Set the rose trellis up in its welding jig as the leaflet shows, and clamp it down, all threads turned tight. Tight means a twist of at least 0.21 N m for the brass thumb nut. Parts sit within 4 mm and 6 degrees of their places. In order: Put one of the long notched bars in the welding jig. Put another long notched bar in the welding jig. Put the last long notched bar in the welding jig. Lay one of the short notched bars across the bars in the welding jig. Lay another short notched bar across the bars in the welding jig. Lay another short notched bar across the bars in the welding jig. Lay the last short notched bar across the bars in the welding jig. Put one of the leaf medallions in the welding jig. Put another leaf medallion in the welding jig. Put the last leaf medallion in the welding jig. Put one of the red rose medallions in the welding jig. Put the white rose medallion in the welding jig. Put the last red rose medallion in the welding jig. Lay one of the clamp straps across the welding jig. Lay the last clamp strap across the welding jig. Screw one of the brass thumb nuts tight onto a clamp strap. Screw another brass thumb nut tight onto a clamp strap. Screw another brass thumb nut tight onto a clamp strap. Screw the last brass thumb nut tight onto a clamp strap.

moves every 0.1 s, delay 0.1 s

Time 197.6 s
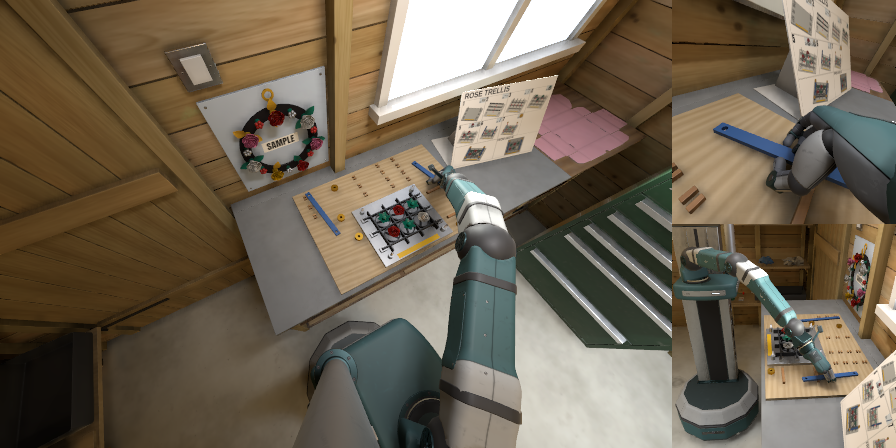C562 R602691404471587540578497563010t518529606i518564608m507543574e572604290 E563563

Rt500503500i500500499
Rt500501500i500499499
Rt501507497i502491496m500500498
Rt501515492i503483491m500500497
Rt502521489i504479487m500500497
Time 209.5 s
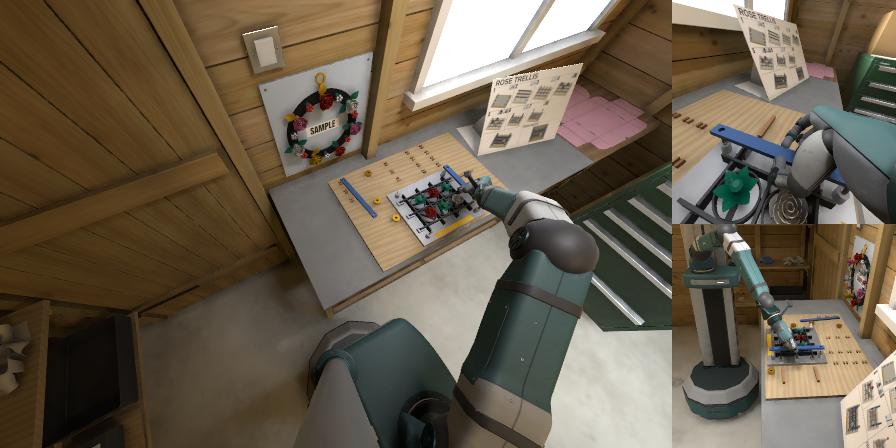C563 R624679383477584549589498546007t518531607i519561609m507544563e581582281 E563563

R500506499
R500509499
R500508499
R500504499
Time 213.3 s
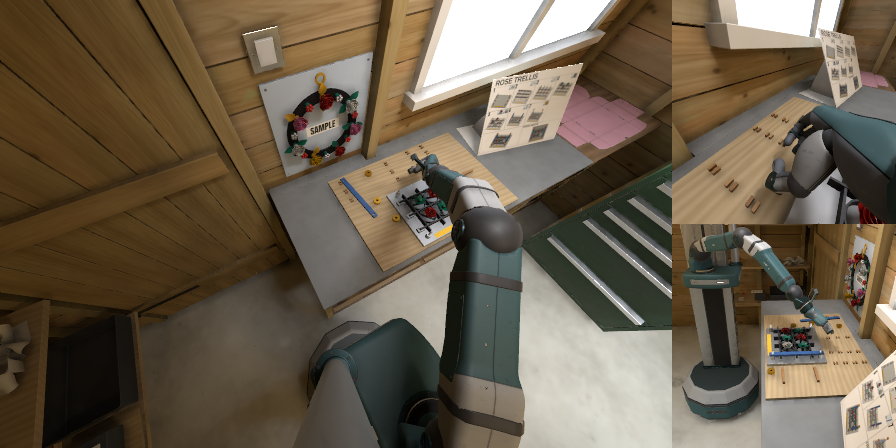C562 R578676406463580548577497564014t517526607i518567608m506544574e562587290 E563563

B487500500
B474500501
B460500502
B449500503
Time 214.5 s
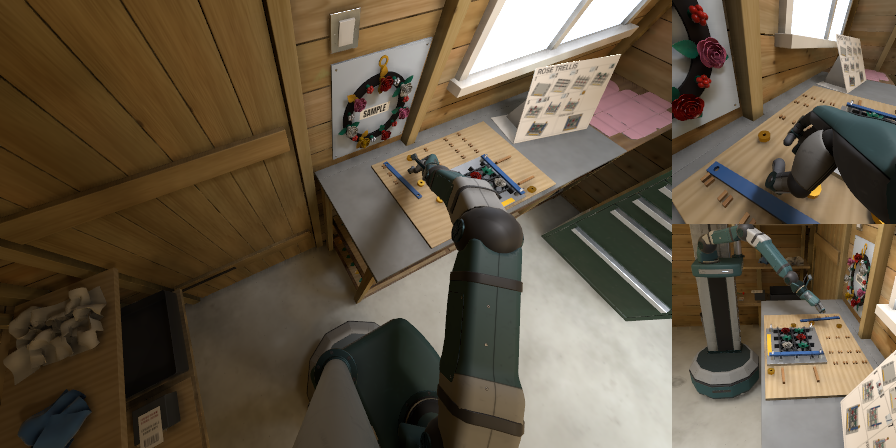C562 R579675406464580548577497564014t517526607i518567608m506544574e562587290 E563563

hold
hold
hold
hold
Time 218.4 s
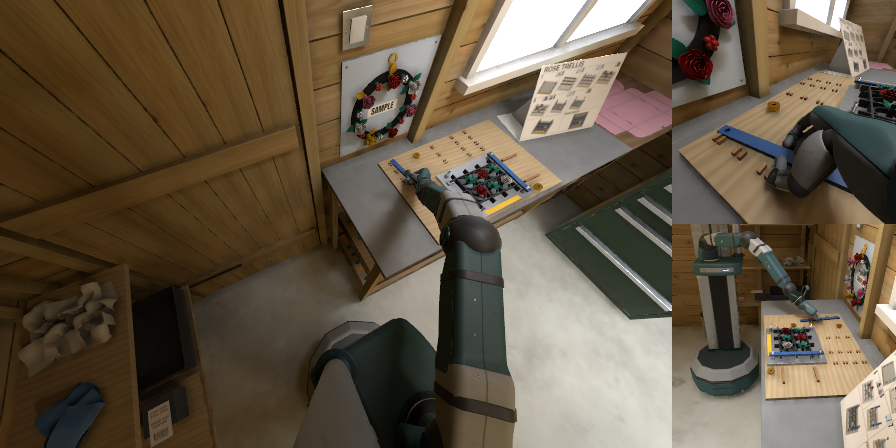C562 R578693406463578550578496563008t517530606i518564608m507544568e562599292 E563563

hold
Rt499497500
Rt499496501
hold
Rt500496502
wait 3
R499502501t501496502
R498503502
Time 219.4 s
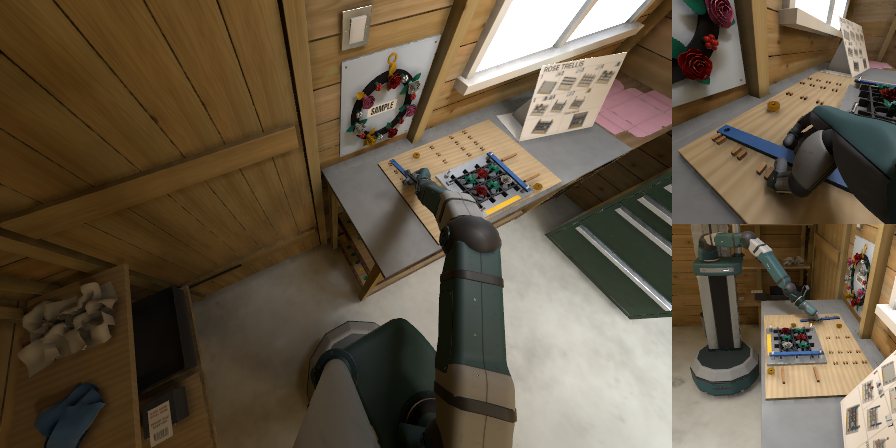C562 R577693406463578550578497563012t516528605i518566608m507544568e562599293 E563563

Rt502496502
Rt502500502i500494499m500500506
Rt503501502
Rt503501502
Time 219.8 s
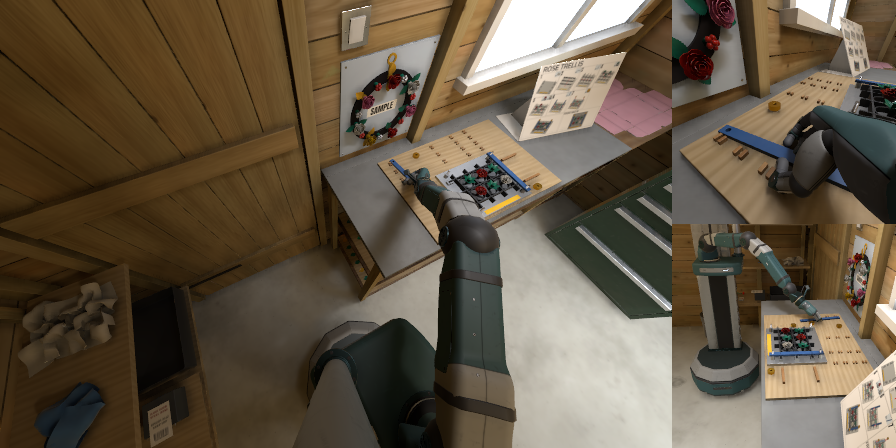C562 R576693406462578550577497563009t515529604i518564608m507544571e561600293 E563563

R500504502t503502502i500501500
Rt503505499i501492496m499500500
Rt504513496i503485492m500500497
Rt505518492i505478486
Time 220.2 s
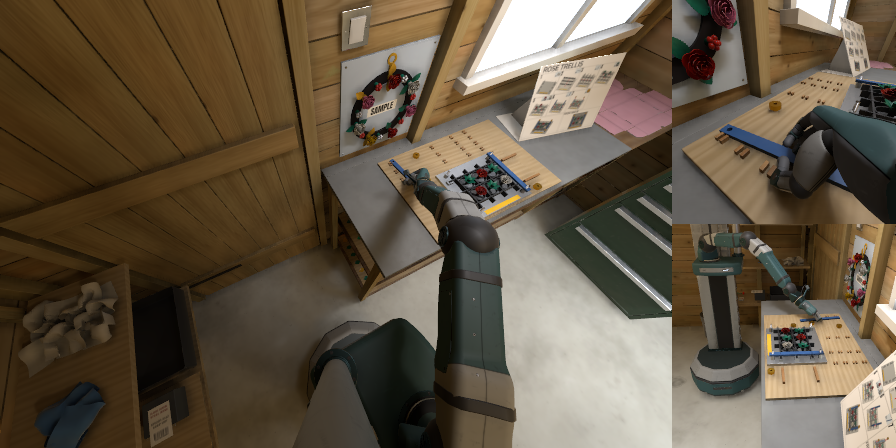C562 R576693406462578550577497563007t515532604i518564608m506544573e561600293 E563563

R502504502m500500497
Rt505519491i505477485m500500497
Ri505477486m500500497
Rm500500497
R501504503
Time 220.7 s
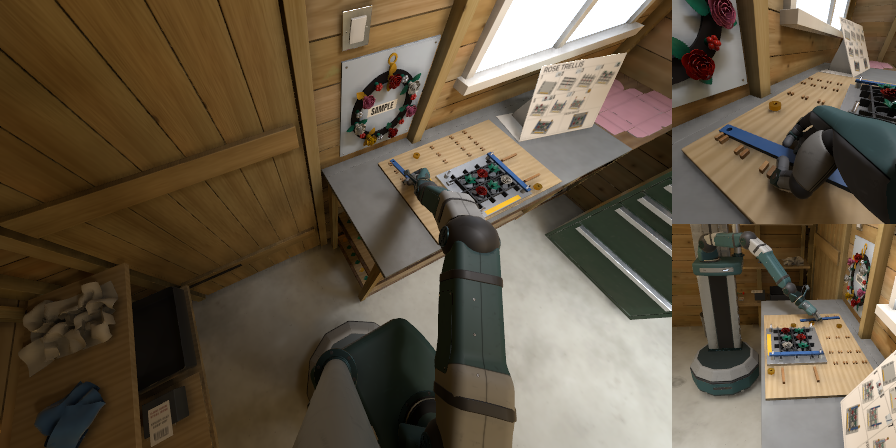C562 R577693406462578550577497563007t515532605i518563608m506544568e562600293 E563563

Ri505477485m500500497
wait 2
R500502502m500501497
R501500502
R501498503
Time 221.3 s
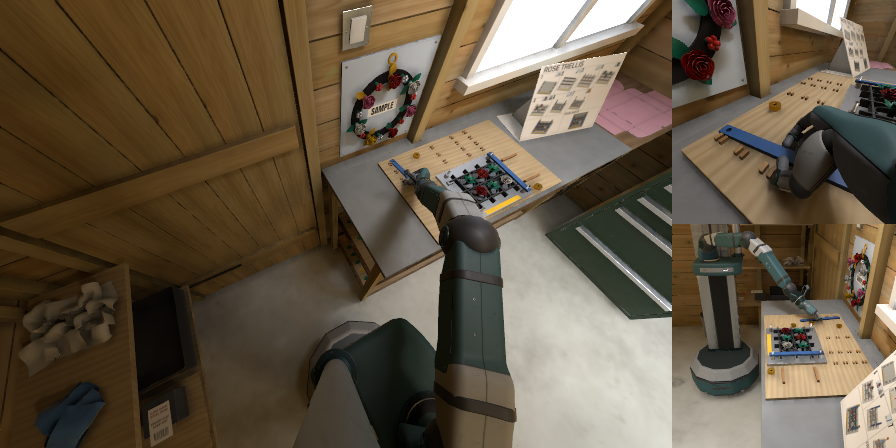C562 R577693406462578550577497563007t515532605i518563609m506544564e562599293 E563563

R502495503
R504492503
R506490503
R506491502t504521487
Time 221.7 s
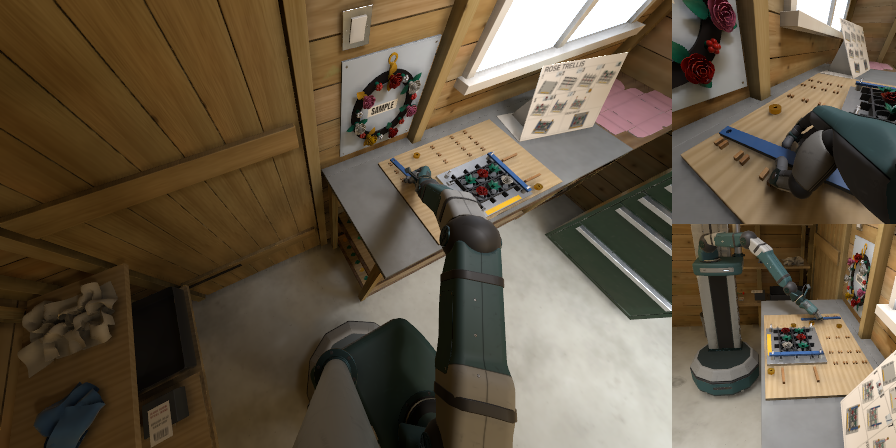C563 R578691407463578550578497563007t516531607i518562609m506545563e562599292 E563563

R505492502500501500500
hold
R501497501
R500498500
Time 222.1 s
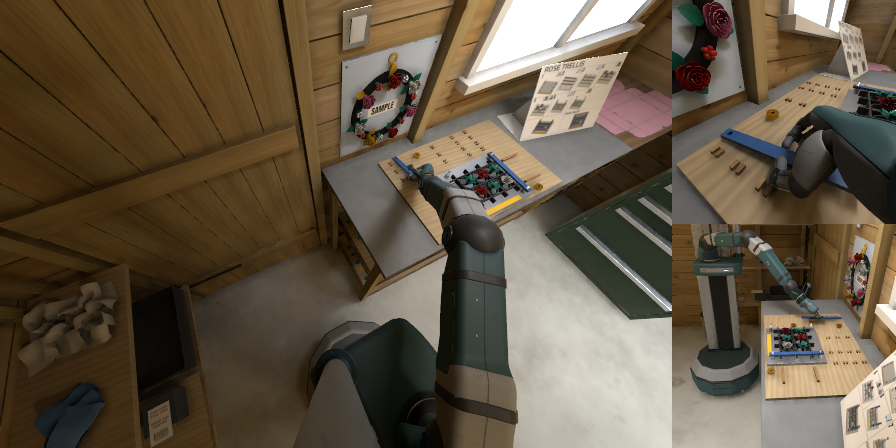C563 R579689408463578550578497562007t516531607i518561609m506545563e563598292 E563563

hold
hold
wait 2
R500503499
R500508499
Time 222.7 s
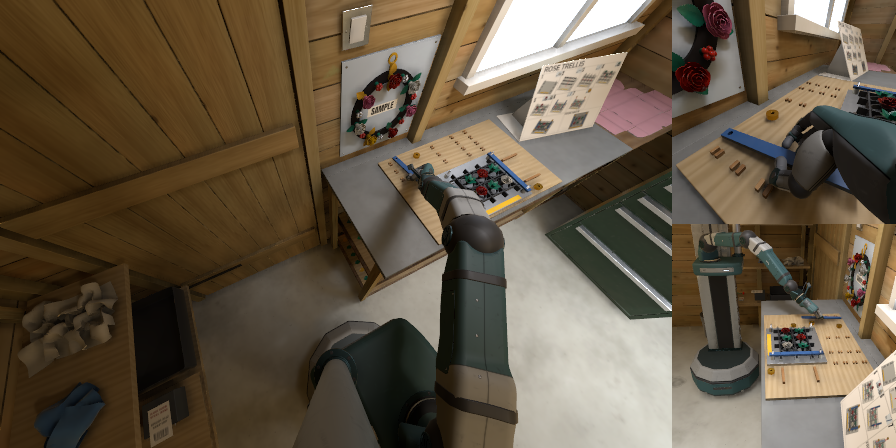C563 R579689408463578550578497562007t516531607i518561609m506545563e563598292 E563563

R500510499
R500508500
R500504500t503521485i504479486
Rt502517489i503484490
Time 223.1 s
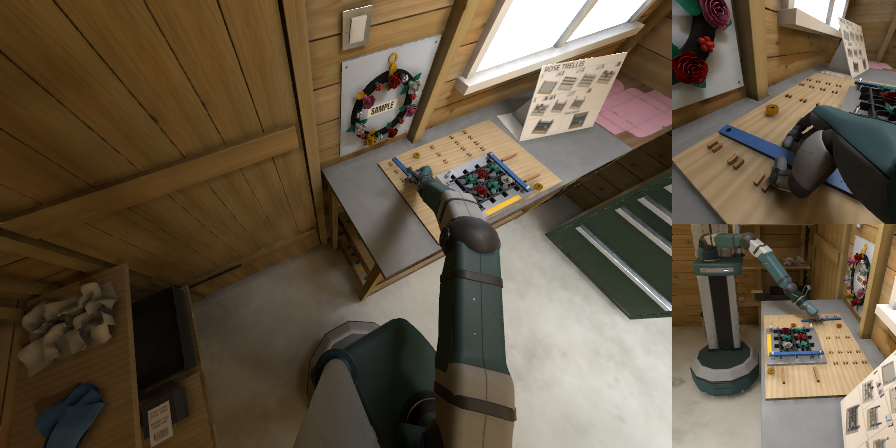C563 R579692408463578550578497562007t516531607i518561609m506545563e563601292 E563563

Rt501506497i501494497
Rt500498500i499501500
Rt500496501i497503500
Rt499493501i498505500
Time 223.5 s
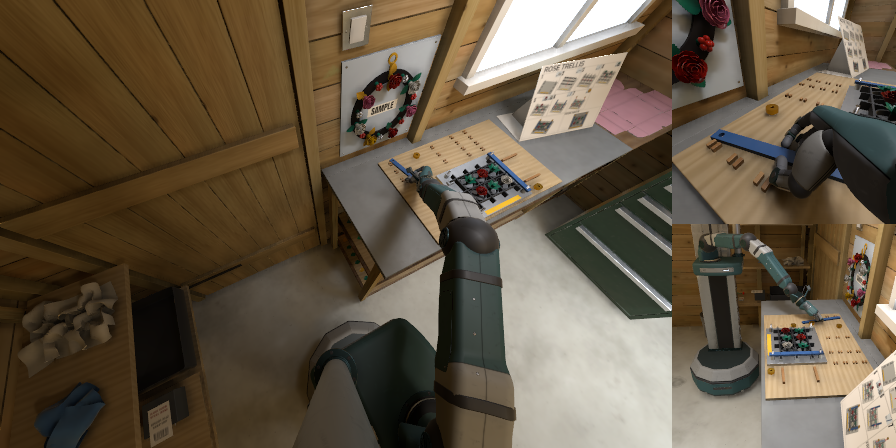C562 R579692408463578550578497562007t516531607i519562609m506545563e563601292 E563563

Rt500493500i498509499m500499505
Ri498506499m500499506
Ri499503499m500500507
R500501500m500500506
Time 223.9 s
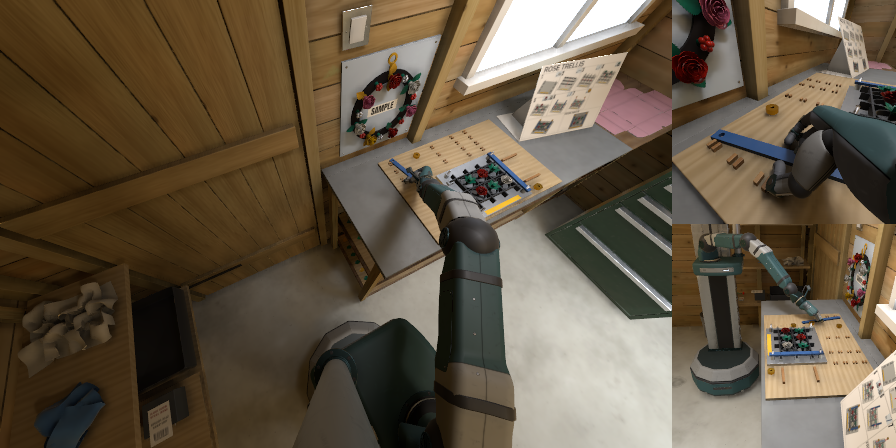C562 R579692408463578550578497562017t516524607i517570608m506544567e563601293 E563563

Rt501499500m500500505
Rm500499504
Rm500500502
Rt502500500
hold
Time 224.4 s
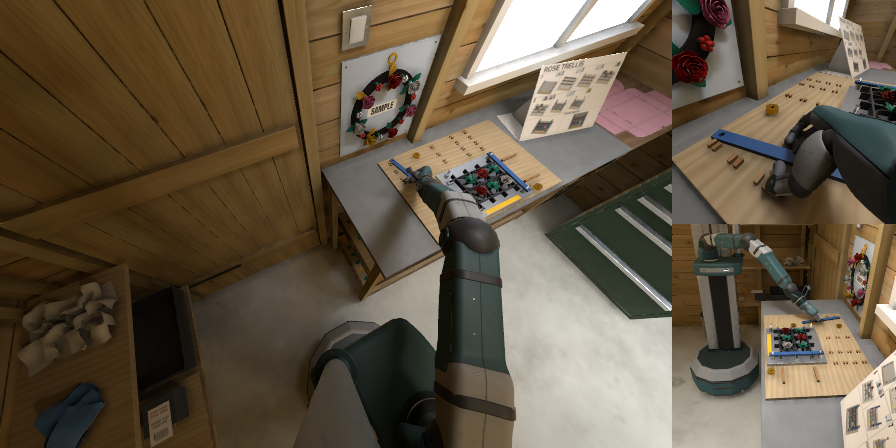C562 R579692408463578550578497563017t516524606i517570608m506544574e562601293 E563563

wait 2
R501501502498499498500t502499501
R502502503497497497500
R502503504496497496500
R502504504496497497500t502499501
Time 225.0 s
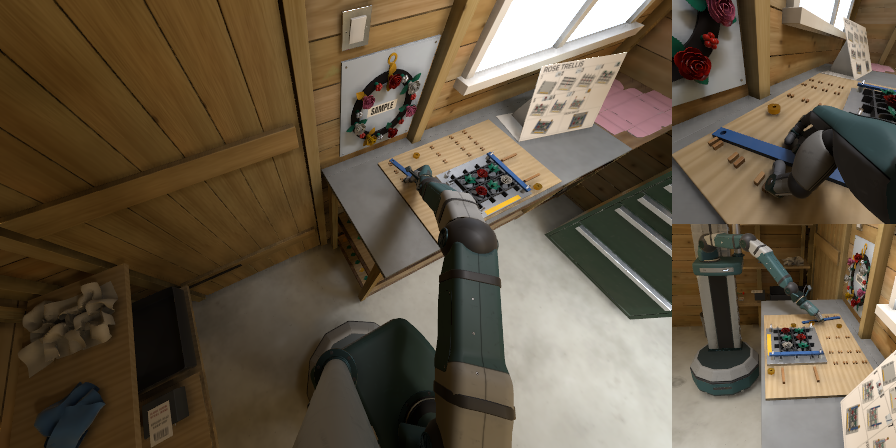C562 R579692409464580547576496565017t517524606i517570608m506544574e562602293 E563563

R502504503497498498500
Rt502504501i501495500
Rt501505500
Rt499505500i501495500
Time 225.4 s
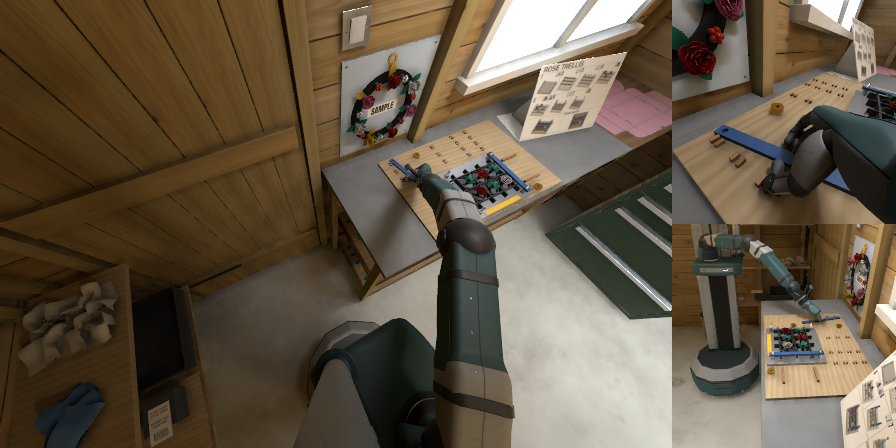C562 R579693409464583543574497567015t519525607i517568608m506544574e562604293 E563563

Ri500495500
Ri500495500
R503503500t498503500i500495500
Rt499504500i501495500
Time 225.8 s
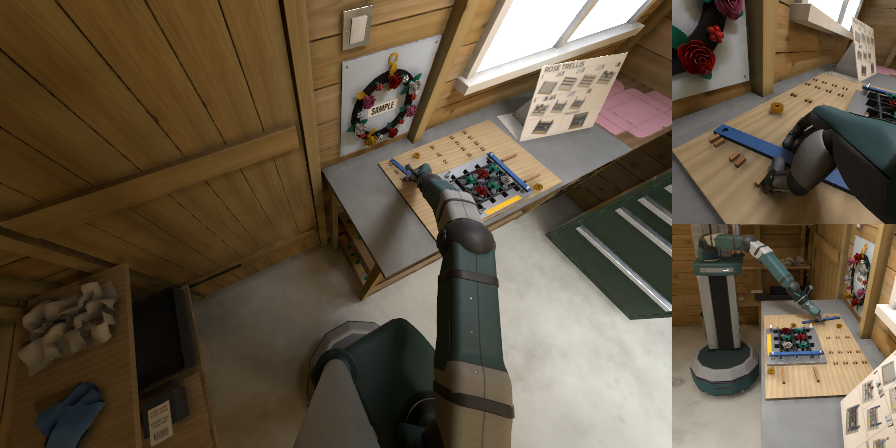C562 R579693409464583543575497566009t519528607i518562608m506544574e563604293 E563563

Rt499504500i501495500
Rt498500499i500499499
Rt499509495i501492495m500500499
Rt500517491i503485490m500500497
Rt501523487i504480486
Ri505479486m500500497
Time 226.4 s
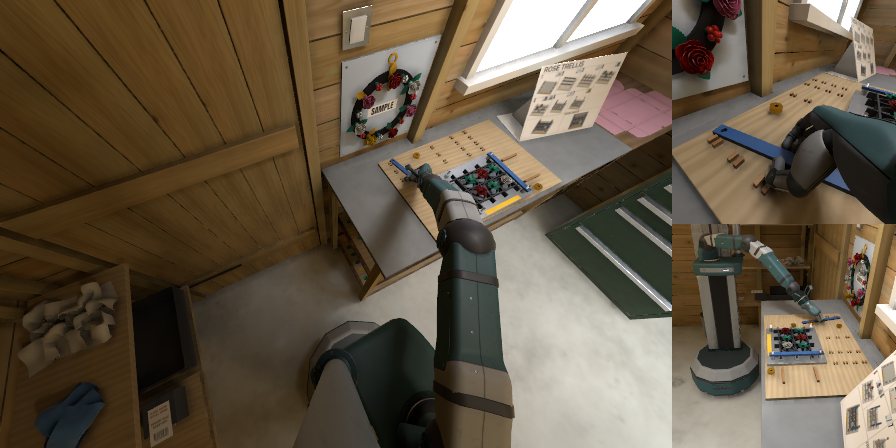C562 R579693409464583543575497566007t519529607i518560608m506544573e563604293 E563563

Rt501523486i505478485m500500497
Rm500500497
Rm500500497
hold
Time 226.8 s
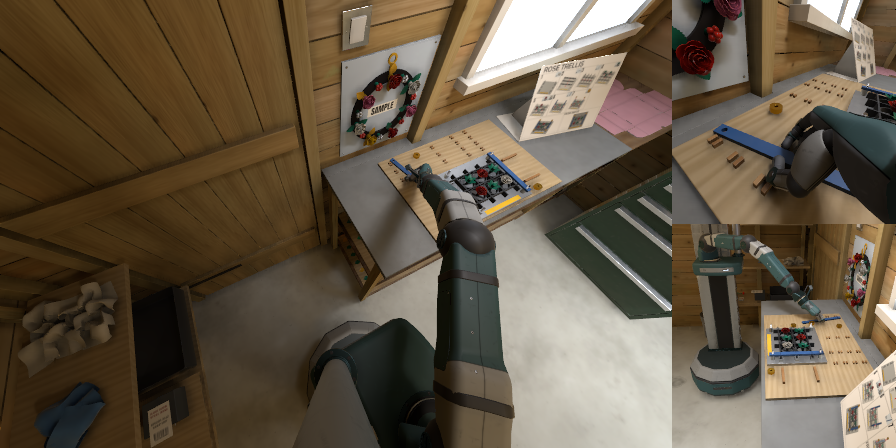C562 R579693409465583544575497567007t519530608i518560609m507544568e563604293 E563563

Rm500500497
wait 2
R501501500m500501497
R501498500
R501495500
R502491500t501521486i505479485
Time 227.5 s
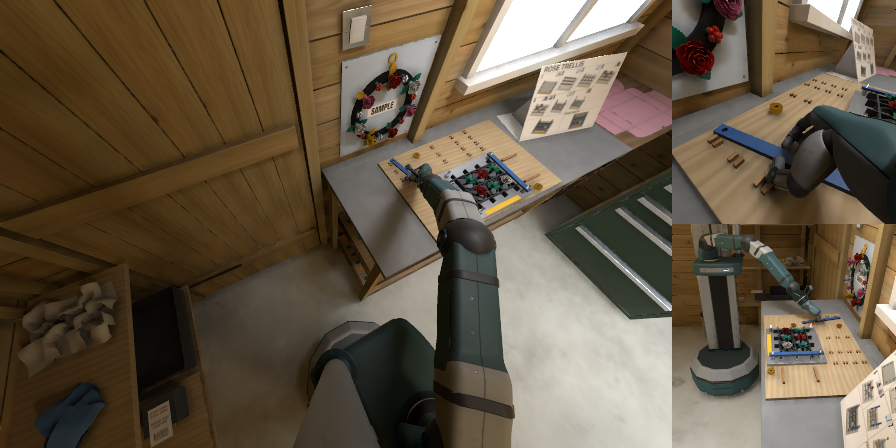C562 R579693409465583543575497567007t519530608i518560609m507545563e562603293 E563563

R503487501t501518489i504482489
R503486502t501520487i505480487
R503487502t501522485i505478485
R503489502t501523484i505478484
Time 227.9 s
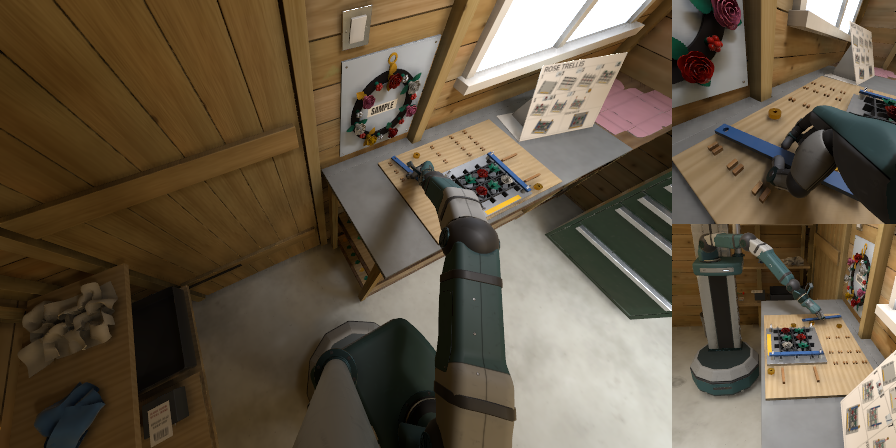C563 R580689410465583544575497566007t519530608i518560609m507545563e563601292 E563563

R502493501500500500500
hold
hold
hold
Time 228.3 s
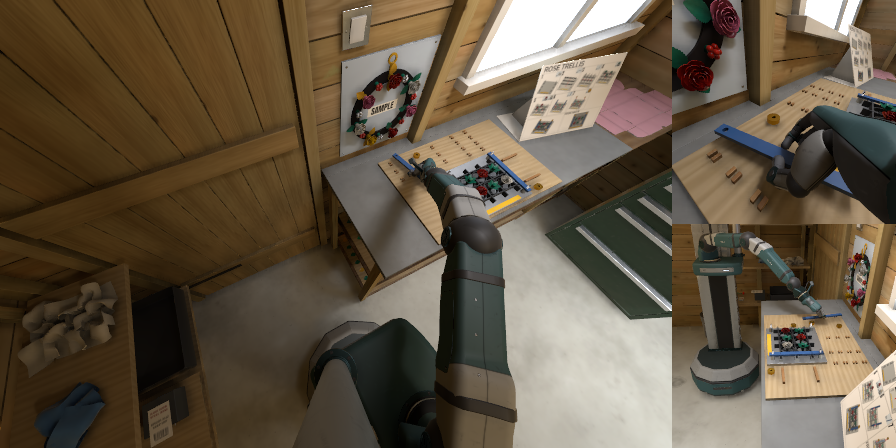C563 R581686410465583543575497566007t519530608i518560609m507545563e563600292 E563563

hold
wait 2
R504492489500501500500
R509485477500502500500
R516481462500504501500
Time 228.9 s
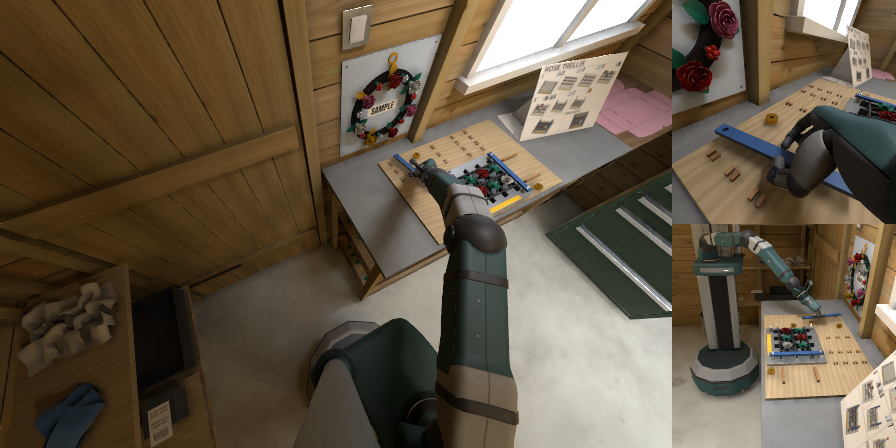C563 R582684407465583544575497566007t519530608i518560609m507545563e563597291 E563563

R519483452500505501500
R522484447500506501500
R521484447499506501500
R521484447499507501500
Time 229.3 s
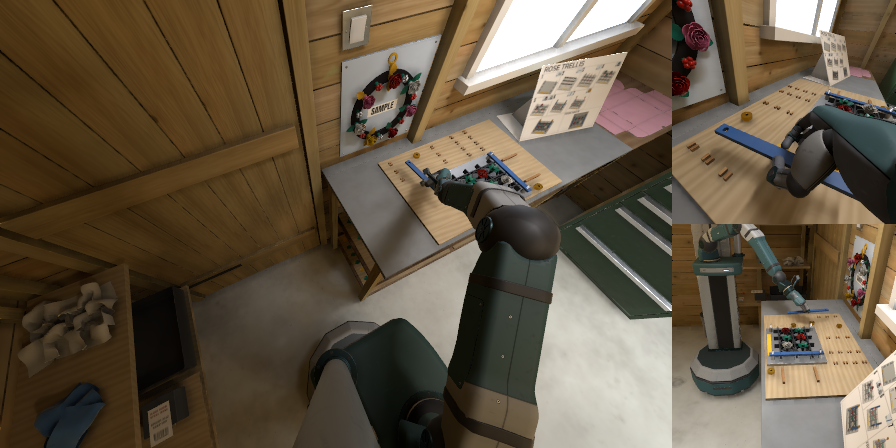C563 R590678389468582547580497560007t519531608i518560609m507545563e566578285 E563563

R520486450499507501500
R515493461499505501500
R511499474499504501500
R505502487
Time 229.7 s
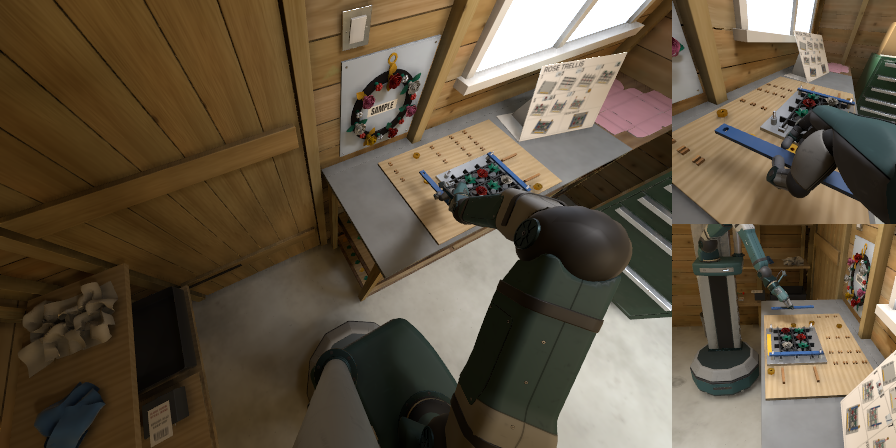C562 R597673371471582549585498553007t519531608i518560609m507545563e569565276 E563563

hold
hold
hold
B504500500
B516500499
